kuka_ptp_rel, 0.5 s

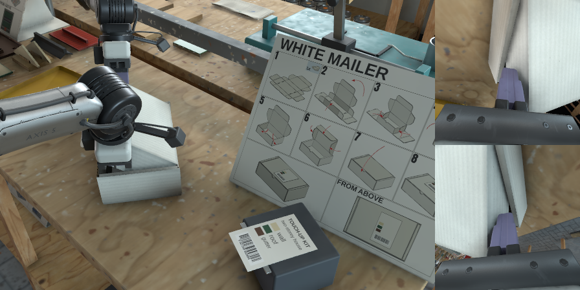R joints 50 48 -82 105 79 -64 36, 407 -179 112, -16 35 -92, 23 -90 -38, 0. L joints 17 28 -53 119 39 -82 79, 339 49 110, 6 -39 -92, 29 -87 39, 0. Torso joints 543. Base. Camera 660 -738 604, -11 78 -62, 99 13 0

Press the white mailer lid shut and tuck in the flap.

R: PTP_REL {A1 -0.69, A2 -1.36, A3 -3.67, A4 2.38, A5 -14.89, A6 -2.26, A7 8.72}
R: GRIP(0.1)
L: PTP_REL {A1 1.64, A2 -3.00, A3 -5.35, A4 -3.01, A5 -7.42, A6 -8.10, A7 2.71}
